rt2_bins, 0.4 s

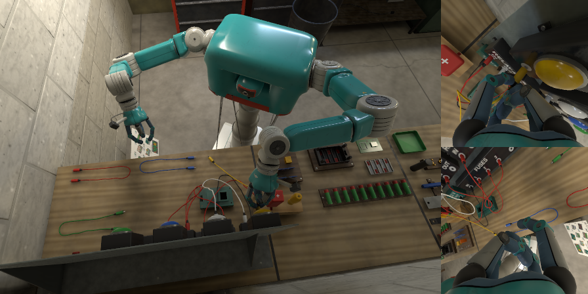R 517 -279 1107, 43 42 -80, -57 -56 -60, 0, tips 0 22 80, 15 0 123, 0 -7 98, -15 0 123. L 602 178 1161, 62 13 -77, 62 51 59, 0, tips 0 -22 80, 9 0 120, 0 7 98, -9 0 120. Base. Camera 765 112 1860, -39 -15 -91, -37 93 1

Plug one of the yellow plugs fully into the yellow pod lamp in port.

0 128 128 128 128 128 128 255 128 128 128 128 128 128 128 128 128 128 128 128 132 130 128 105 118 128 255 128 128 128 128 128 128 128 128 128 128 128 128 128 128 128
